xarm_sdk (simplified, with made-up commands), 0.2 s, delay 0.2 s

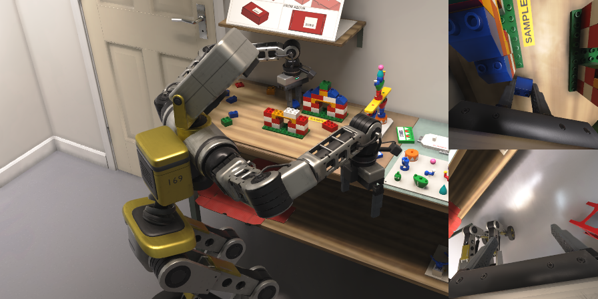R 291 -447 159, 0 0 -100, 0 -100 0, 110. L 537 246 43, 1 -5 -100, -99 -13 0, 31. Base. Camera -455 -1324 1074, 34 76 -55, 89 -45 -8
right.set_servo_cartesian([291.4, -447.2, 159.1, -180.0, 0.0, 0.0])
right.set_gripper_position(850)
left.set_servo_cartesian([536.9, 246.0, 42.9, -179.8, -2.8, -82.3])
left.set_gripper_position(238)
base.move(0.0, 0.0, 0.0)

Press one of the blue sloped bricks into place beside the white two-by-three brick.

right.set_servo_cartesian([291.5, -447.2, 158.9, -180.0, 0.0, 0.0])
left.set_servo_cartesian([517.1, 206.6, 47.3, -180.1, -4.3, -73.2])
left.set_gripper_position(161)
